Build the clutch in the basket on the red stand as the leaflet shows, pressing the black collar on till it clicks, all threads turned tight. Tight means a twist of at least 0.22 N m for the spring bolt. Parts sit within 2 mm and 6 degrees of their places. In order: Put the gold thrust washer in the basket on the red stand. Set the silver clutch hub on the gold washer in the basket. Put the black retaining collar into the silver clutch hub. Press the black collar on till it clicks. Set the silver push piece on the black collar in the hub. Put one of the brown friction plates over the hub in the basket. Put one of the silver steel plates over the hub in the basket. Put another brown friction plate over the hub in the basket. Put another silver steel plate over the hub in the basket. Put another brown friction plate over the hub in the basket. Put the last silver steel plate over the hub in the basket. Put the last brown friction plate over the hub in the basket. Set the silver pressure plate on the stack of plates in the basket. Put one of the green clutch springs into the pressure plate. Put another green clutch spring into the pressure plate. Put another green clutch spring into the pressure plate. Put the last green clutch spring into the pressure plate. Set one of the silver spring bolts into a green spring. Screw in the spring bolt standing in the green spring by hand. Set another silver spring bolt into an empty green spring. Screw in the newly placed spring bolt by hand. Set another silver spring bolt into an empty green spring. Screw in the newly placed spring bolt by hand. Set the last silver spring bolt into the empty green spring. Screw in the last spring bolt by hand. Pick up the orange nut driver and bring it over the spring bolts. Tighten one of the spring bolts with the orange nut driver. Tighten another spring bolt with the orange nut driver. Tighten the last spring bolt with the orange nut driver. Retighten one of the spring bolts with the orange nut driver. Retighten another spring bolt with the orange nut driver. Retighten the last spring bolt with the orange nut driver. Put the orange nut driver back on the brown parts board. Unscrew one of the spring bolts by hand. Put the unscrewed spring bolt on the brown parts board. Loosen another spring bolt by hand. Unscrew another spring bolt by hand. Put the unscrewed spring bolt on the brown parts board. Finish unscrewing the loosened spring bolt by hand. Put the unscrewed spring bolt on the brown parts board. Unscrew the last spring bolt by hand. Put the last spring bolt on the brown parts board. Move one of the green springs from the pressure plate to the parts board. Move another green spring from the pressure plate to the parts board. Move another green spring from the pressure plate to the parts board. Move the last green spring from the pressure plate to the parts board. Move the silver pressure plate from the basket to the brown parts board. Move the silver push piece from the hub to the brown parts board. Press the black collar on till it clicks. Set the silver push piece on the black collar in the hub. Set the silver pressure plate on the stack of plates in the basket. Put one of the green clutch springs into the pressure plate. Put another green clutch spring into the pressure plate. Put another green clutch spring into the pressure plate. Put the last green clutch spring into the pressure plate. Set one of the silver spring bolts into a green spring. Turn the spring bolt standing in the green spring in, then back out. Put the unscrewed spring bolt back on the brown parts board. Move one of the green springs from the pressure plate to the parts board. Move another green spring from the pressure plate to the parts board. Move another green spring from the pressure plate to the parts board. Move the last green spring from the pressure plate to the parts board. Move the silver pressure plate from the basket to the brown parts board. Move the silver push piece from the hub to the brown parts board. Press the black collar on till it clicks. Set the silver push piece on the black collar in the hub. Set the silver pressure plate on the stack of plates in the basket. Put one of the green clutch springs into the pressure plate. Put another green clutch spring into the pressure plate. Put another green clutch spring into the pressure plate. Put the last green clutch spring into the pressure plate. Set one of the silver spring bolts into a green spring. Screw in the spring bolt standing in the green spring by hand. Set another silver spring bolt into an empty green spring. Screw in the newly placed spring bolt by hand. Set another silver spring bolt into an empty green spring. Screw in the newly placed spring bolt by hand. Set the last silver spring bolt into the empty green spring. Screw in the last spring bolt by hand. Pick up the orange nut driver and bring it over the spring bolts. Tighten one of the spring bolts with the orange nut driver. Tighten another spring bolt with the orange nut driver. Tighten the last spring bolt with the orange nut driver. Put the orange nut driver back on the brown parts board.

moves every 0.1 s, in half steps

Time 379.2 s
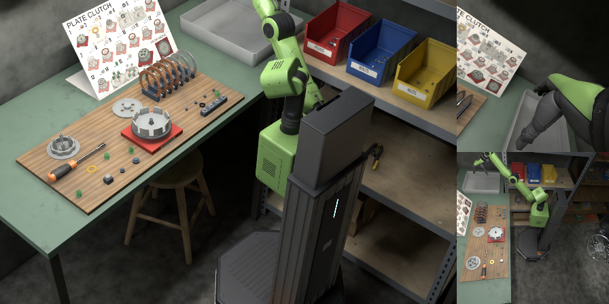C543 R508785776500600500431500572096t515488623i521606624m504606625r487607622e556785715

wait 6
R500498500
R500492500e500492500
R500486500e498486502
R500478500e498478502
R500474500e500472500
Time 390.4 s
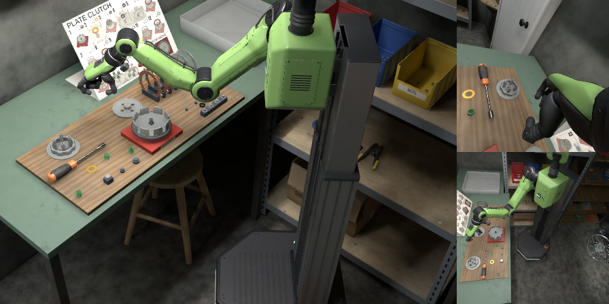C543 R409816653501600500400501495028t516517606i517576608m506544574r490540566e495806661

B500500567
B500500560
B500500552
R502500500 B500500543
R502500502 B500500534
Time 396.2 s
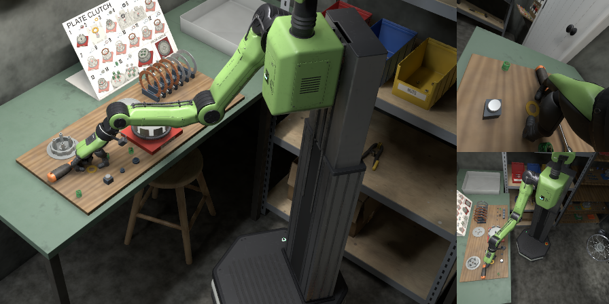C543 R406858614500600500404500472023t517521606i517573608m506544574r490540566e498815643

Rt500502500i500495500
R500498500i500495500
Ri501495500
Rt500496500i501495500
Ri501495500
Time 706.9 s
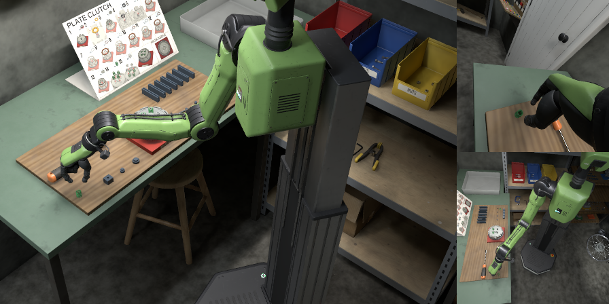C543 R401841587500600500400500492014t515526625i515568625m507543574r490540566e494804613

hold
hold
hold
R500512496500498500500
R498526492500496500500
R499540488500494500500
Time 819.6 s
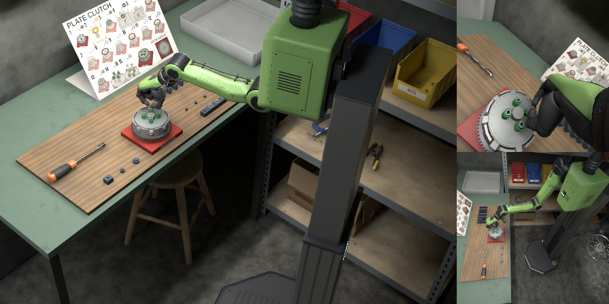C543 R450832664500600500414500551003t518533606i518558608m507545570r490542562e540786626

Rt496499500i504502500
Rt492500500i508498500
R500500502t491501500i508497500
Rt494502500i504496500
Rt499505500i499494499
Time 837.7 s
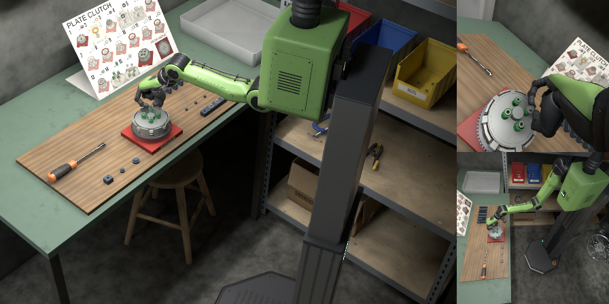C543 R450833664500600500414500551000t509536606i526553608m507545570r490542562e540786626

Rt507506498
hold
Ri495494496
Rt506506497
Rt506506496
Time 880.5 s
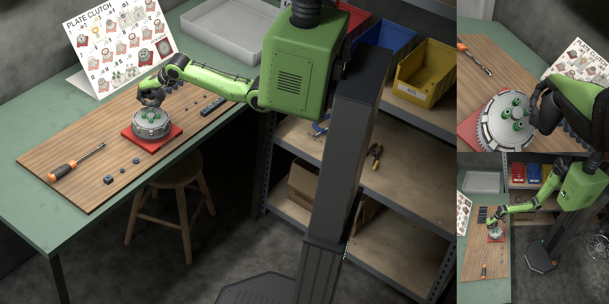C543 R450833664500600500414500551000t515540605i521549606m506544570r490541562e540786626

Ri499498499
Rt505503498
hold
Rt502501499i499500500
Rt502497500i498505501
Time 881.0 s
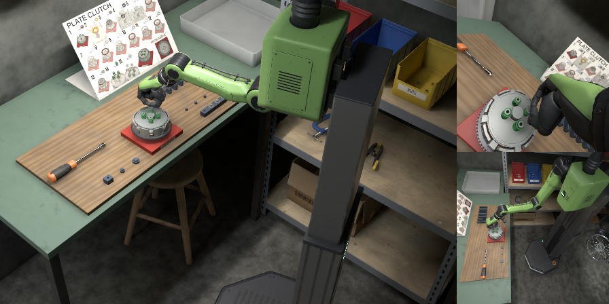C543 R450833664500600500414500551000t516539605i520550606m506544570r490541562e540786626

Rt502494501i498509502
Rt502494501i499509502
hold
Rt500498500
Rt499499500
Rt500501500
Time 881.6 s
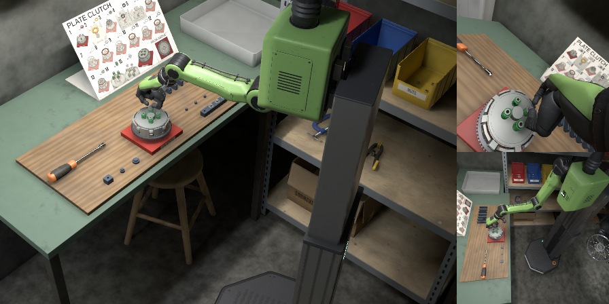C543 R450833664500600500414500551004t518533606i518560609m506544570r490541562e540786626

Rt500500501i500501499m500500502r500500501
Rt499499501i499502499m500499504r500499504
hold
Rt499497500i499503500m500500502
Rm500501501
R500502500i500502500
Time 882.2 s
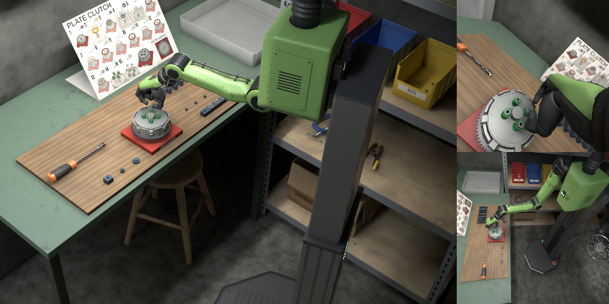C543 R450833664500600500414500551008t517530606i518564608m506544574r490540566e540786626

hold
hold
R500502498
hold
hold
R500502500
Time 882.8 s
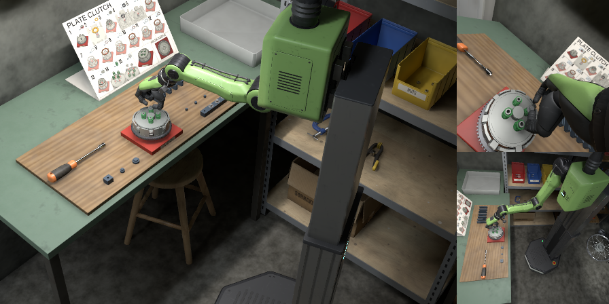C543 R450833664500600500414500551009t517530606i518564608m506544574r490540566e540786626

hold
hold
R500502500
hold
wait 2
R500502500
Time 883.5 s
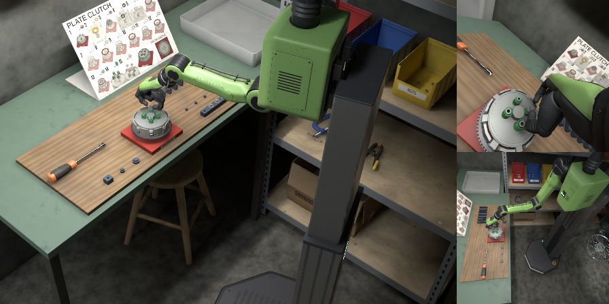C543 R450834664500600500414500551009t517530606i518564608m506544574r490540566e540786626

hold
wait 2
R500498500
R500496500
R500496500
R500496498
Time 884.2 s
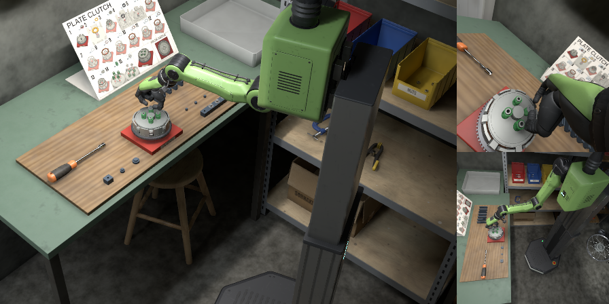C543 R450833664500600500414500551009t517530606i518564608m506544574r490540566e540786626

R500496498
R500496500
R500496500
hold
hold
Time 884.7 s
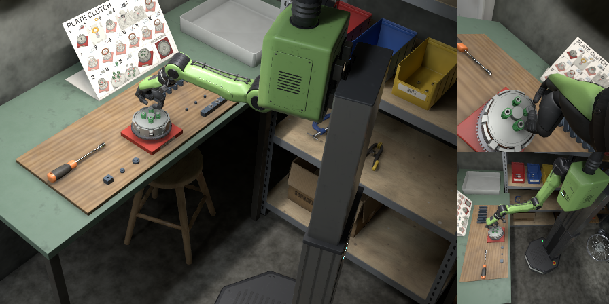C543 R450833664500600500414500551009t517530606i518564608m506544574r490540566e540786626

hold
Rt500505500i500495500
hold
Ri500495500
Ri501495500
Rt500501500i501495500
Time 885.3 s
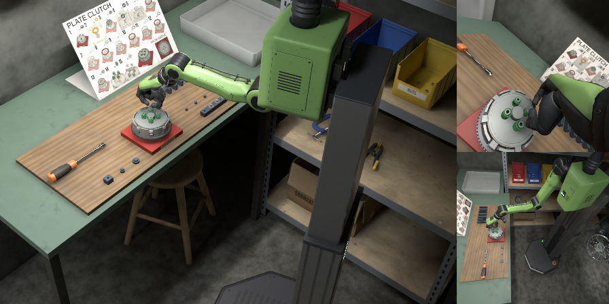C543 R450832664500600500414500551001t517535606i519557608m506544574r490540566e540786626

Rt500501500i501495500
Rt500502500i500495500
Rt500503500i500498500
Rt500503500i500500499
Rt500504500
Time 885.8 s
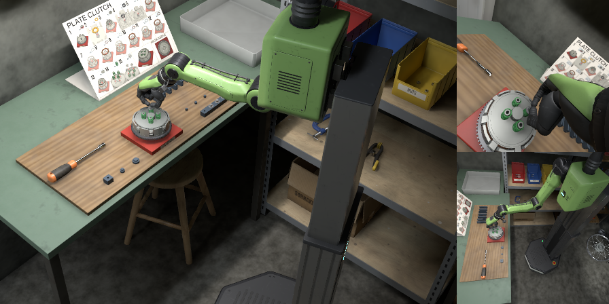C543 R450832664500600500414500551000t517538606i519554608m506544574r490540566e540786626

Rt500504500
Rt500504500
Rt500500499i500499499
Rt501502498i501495498m500500498r500500499
Rt501505497i501493497m500500497r500500497
Rt501506497m500500497
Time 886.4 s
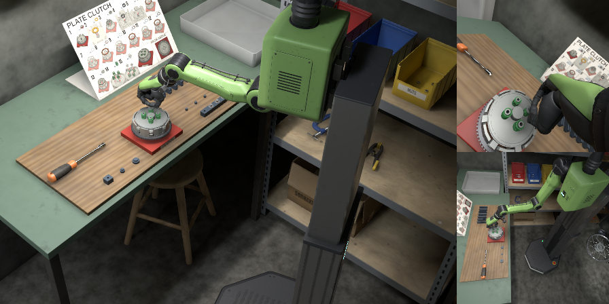C543 R450833664500600500414500551000t518541606i519552607m506544572r490540565e540786626

Ri501495497m500500497r500500497
Ri501495497m500500497r500500497
Rm500500497
Rm500500497r500500497
Rm500500497r500501497
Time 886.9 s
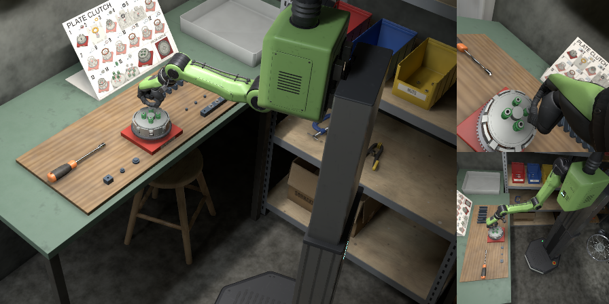C543 R450833664500600500414500551000t518541606i519552607m507544568r490541560e540786626

Rm500500497
Rm500500497r500501498
Rt501504497i501496498m500500499r500500499
Rt500498500i500502500m500500502r500499503
Rt500492502i499509501m500499505r500499505
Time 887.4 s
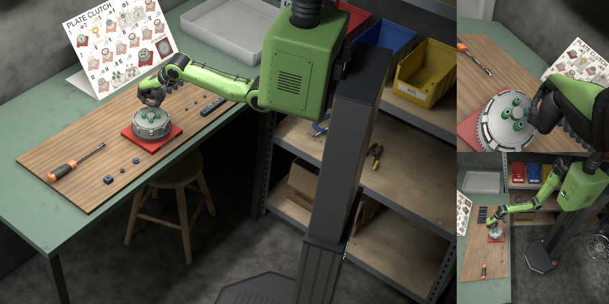C543 R450833664500600500414500551000t518540606i519553607m507544566r490541559e540786626

Rt500490501i498511501m500500506r500499506
Rm499500506r500500506
Rt500494500m499500505r500500504
Rt500498500m500500502
Rm500500502
R500502500
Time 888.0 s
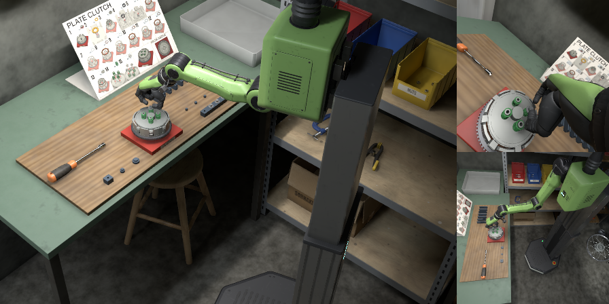C543 R450833664500600500414500551008t518530606i518563608m506543573r490540566e540786626

R500504500
R502506500
hold
hold
hold
Rt500505500i501495500
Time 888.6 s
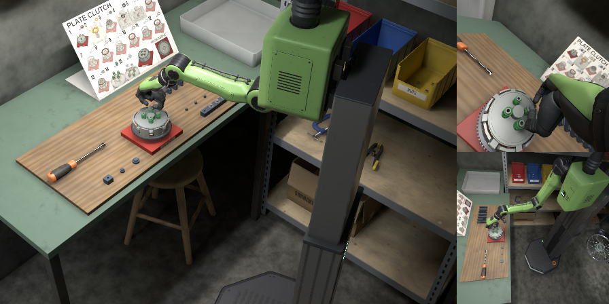C543 R450833664500600500414500551008t518531606i518564608m506543574r490540566e540786626

hold
Ri501495500
Ri501495500
Rt500496500i500495500
Rt500496500i500495500
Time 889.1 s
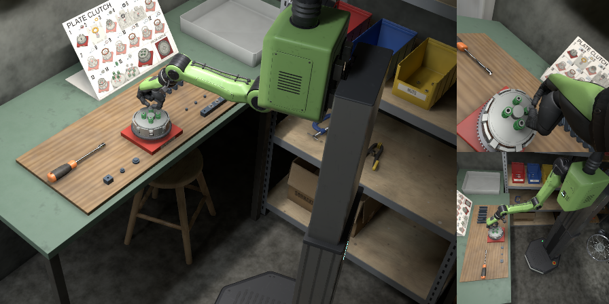C543 R450833664500600500414500551001t518534607i519556608m506543574r490540566e540786626

Rt500500499i500499499
Rt500504498i500497497m500500498r500500498
Rm500500497r500500497
Rt500504499m500500497
R500500498i501496498m500500497r500500497
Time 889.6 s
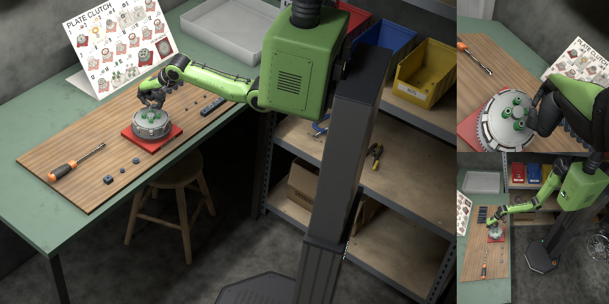C543 R450833664500600500414500551000t518534606i519556607m506543572r490540563e540786626

Rt500505498i501495498m500500497r500500497
Ri501494497m500500497
Rt501506497i501493497m500500497r500500497
hold
Rm500500497r500501497
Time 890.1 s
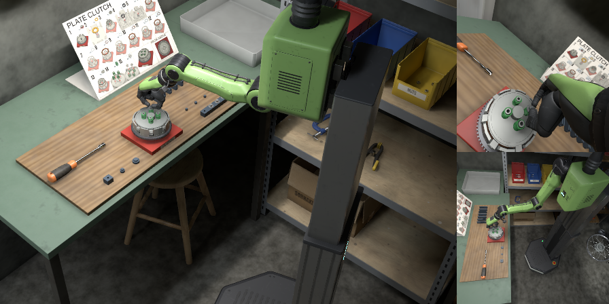C543 R450833664500600500414500551000t517534606i519555608m506544567r490541559e540786626

hold
Rm500500497r500501498
hold
hold
Rm500501499r500501499
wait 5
Rt501504498i501498498m500500501r500500501
Rt500498500i500504500m500500502r500499502
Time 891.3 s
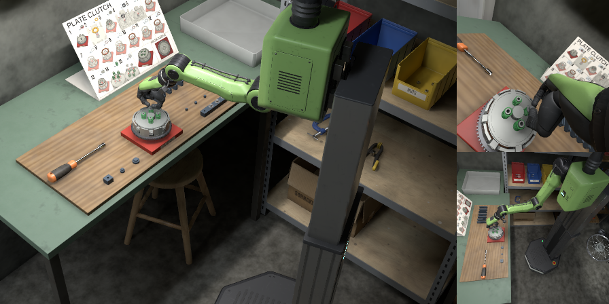C543 R450833664500600500414500551001t517535606i519555608m506545563r490543556e540786626

Rt499498500i501505500m500500503r500499503
Rt496498500i503503500m500500503
Rt493500500i507500500r500500502
Rt492501500i508497500m500500502
Rt494502500i505496500r500500502
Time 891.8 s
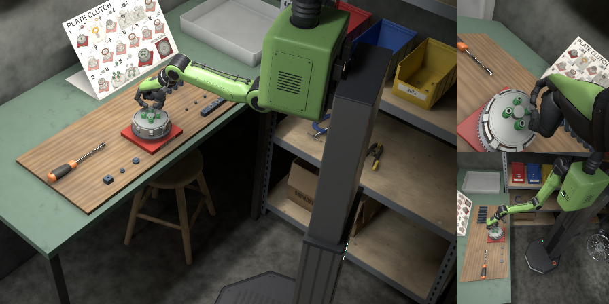C543 R450834664500600500414500551003t511534606i526558608m506544567r490542559e540786626

Rt499504499i500494499m500500502
Rt504507499i496492498
Rt506509498i495491497
Rt506506499i496494497
hold
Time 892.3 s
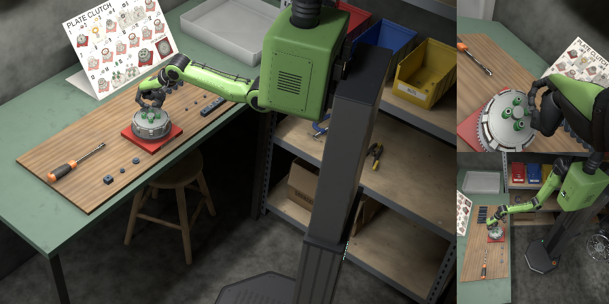C543 R450833664500600500414500551000t511537607i526553608m506544569r490542561e540786626

Rt506506497i496494496m500500501r500500501
Rt506506496i496494496
Rt506506496
Rt507506496i497494496
Ri498494496
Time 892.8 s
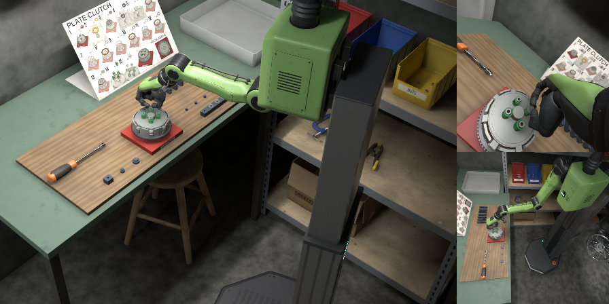C543 R450833664500600500414500551000t514535607i522555609m506544570r490542562e540786626

hold
Rt505508496
Rt502499499i498501499
Rt503498499i499504499
Rt502497499i499505499
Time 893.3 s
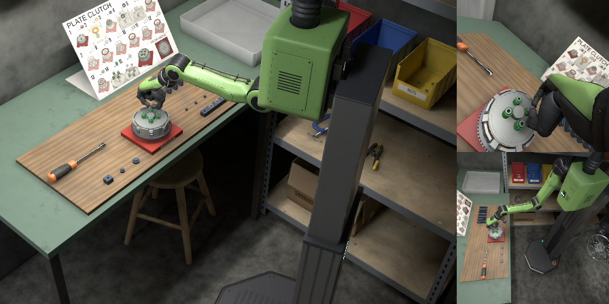C543 R450833664500600500414500551001t518534606i519557608m506544570r490542562e540786626

R500498502t498498500i502503500
Rt493500500i505500500
Rt490501500i508497500
Rt491502500i507497500
Rt497503500i503496500
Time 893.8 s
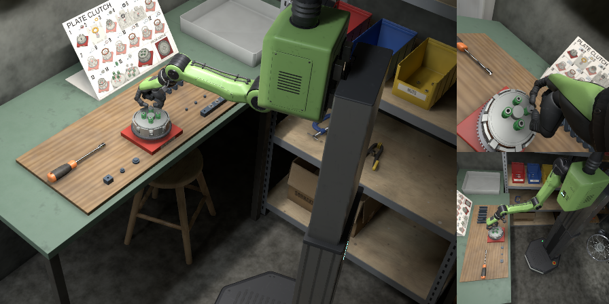C543 R450833664500600500414500551002t509534606i526557608m506544570r490542562e540786626

Rt502506499i498493498
Rt506509498i495491497
Rt507506498
Ri496494497
hold
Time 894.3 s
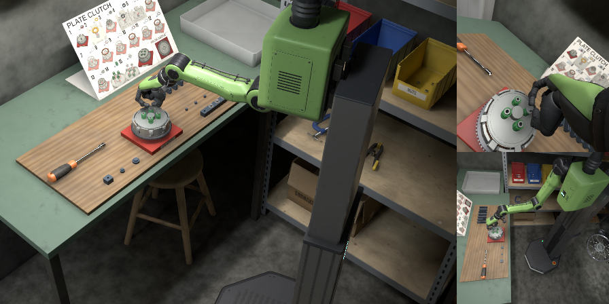C543 R450833665500600500414500551000t511538606i525553608m506544570r490542562e540786626

Rt506504497
Ri497495496
Rt507505497i497495496
Rt507505497i497495496
Rt508505497
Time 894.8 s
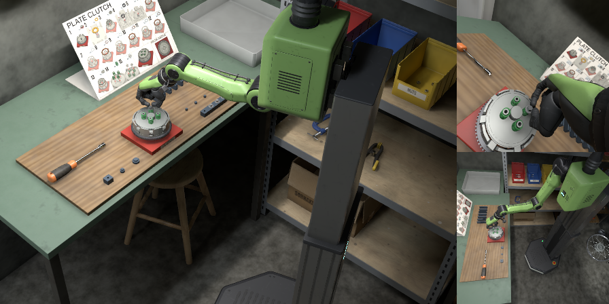C543 R450833665500600500414500551000t513537606i521554608m506544570r490542562e540786626

Ri499495497
Rt504497501i498502501
Rt504496501i498505501
Rt504494501i499507501
Rt502496500i500505500
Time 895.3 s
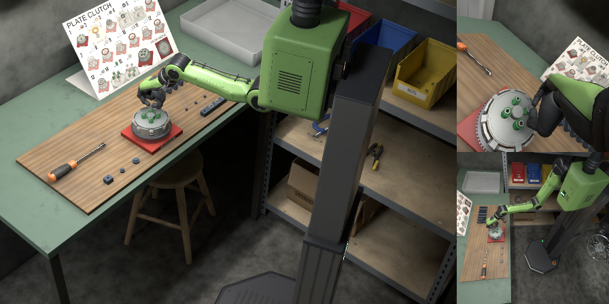C543 R450833664500600500414500551002t518534606i518558608m506544570r490542562e540786626

Rt496499500i504502500
Rt492501500i508499500
Rt490502501i508497500
Rt494502500i505496499
R500500498t500504499i500494498
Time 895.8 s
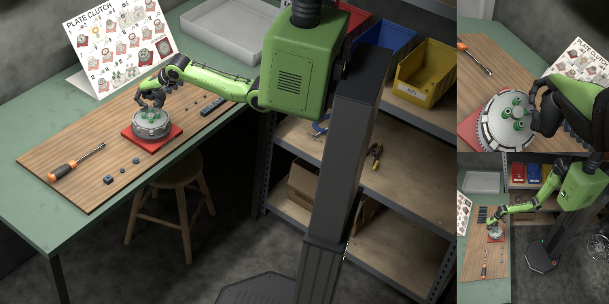C543 R450833664500600500414500551001t508534606i527557608m506544570r490542562e540786626

Rt505508498i496491497
Rt506509498i494491497
Rt506505499
Ri496494497
Rt506506497i498494496
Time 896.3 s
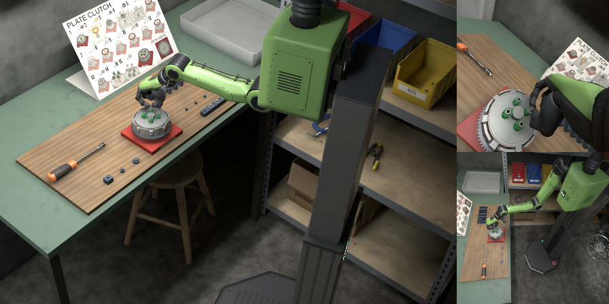C543 R450833664500600500414500551000t512536607i523554609m506544570r490542562e540786626

hold
Rt506506496i498494496
hold
Rt507507495i498493495
Ri498493496
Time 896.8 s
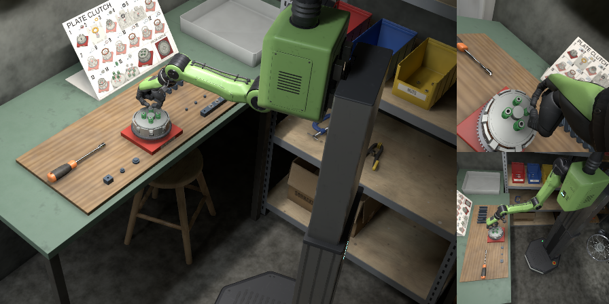C543 R450833664500600500414500551000t515535607i520555609m506544570r490542562e540786626

hold
Rt503499499i499502499
Rt502498499i499505499
Ri500505499
R500498500t497498500i503503500
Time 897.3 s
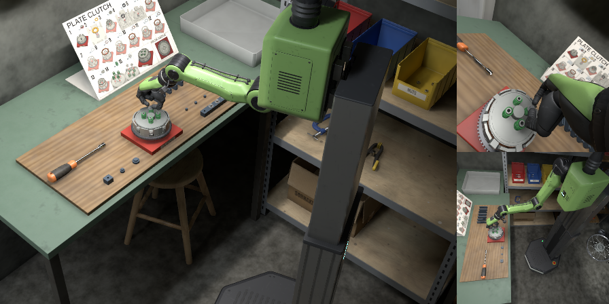C543 R450833664500600500414500551004t519533606i518560608m506544570r490542562e540786626

Rt493500500i507499500
Rt490501500i508497500
Rt492502500i506496500
Rt497503500i501495500
Rt503507499i497493498
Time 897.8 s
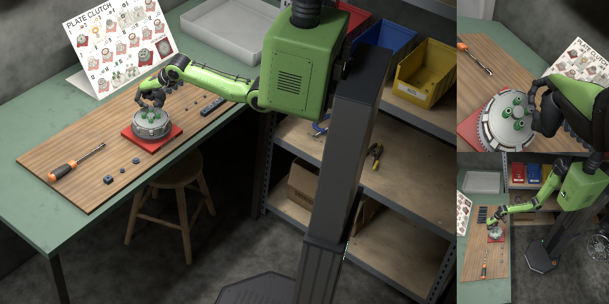C543 R450833664500600500414500551000t509535606i527555608m506544570r490542562e540786626

Rt506509498i495491497
Rt507506498
hold
Ri496494496
Rt505506496
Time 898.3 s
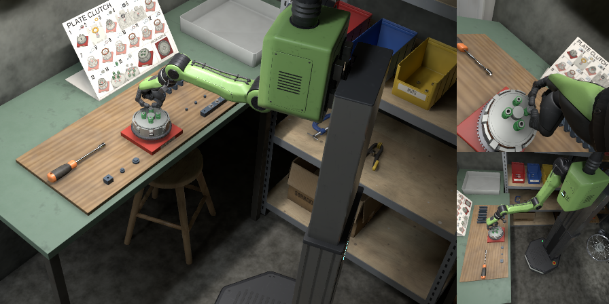C543 R450833664500600500414500551000t513536607i525553609m506544570r490542562e540786626

Rt506506496i496494495
Ri496494496
Rt506507496
hold
Rt505508496i500493496
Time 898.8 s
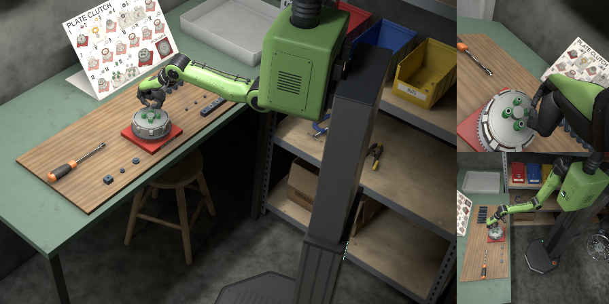C543 R450833664500600500414500551000t516535607i519555609m506544570r490542562e540786626

Rt502500499i499501499
R500500500t502499499i499504499
Rt502497499i500505499
Rt499498500i501504500
Rt494499500i505501500
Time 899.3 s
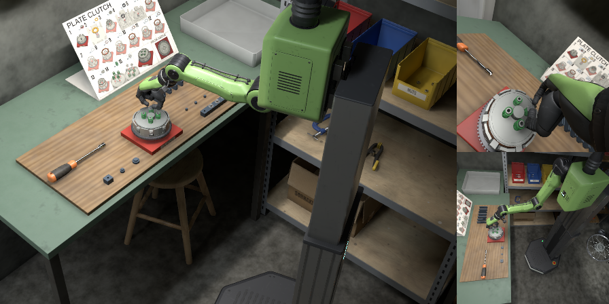C543 R450833664500600500414500551004t518533606i519560608m506544570r490542562e540786626

Rt491501500i508498500
Rt491502500i508496500
Rt495503500i504495500
Rt501505499i499493498
Rt505508498i495491497
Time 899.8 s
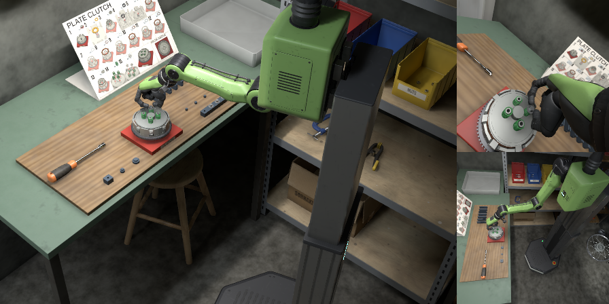C543 R450833664500600500414500551000t510537606i526553607m506544570r490542562e540786626

Rt506508497i495492496
Rt506505498i496494497
Rt507505498
hold
Rt507505497i496495496
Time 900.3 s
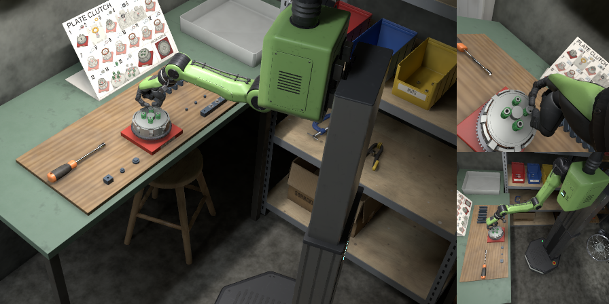C543 R450833665500600500414500551000t511538606i525553608m506544570r490542562e540786626

Rt508505497
hold
Rt507505497i498494497
Rt507505497
hold
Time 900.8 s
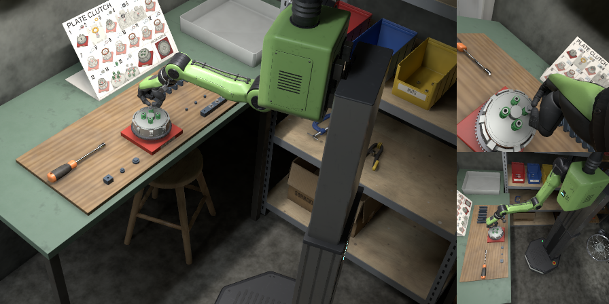C543 R450833665500600500414500551000t514538606i519553608m506544570r490542562e540786626

Rt505496500i500504500
Rt504495500i499507500
Rt503494501i500507500
Rt499497501i503504500
Rt493500501i507499500
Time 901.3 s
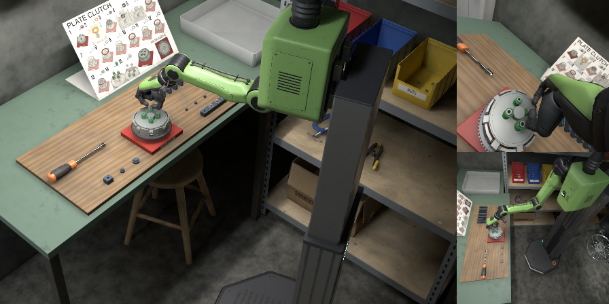C543 R450833664500600500414500551004t516533606i521560608m506544570r490542562e540786626

Rt490501500i508497500
Rt493502500i505496500
Rt499504499i501495499
Rt504507499i496492498
Rt506509498i495491497
